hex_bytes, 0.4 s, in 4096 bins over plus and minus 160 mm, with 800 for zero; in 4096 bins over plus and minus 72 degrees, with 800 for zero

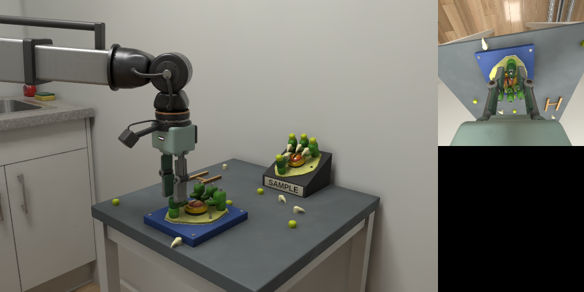R -84 289 719, 0 100 0, -67 0 74, 26. Base. Camera 366, 0 27 96, 100 -1 0

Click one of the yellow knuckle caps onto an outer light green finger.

3598197708027FD798BB8800800800
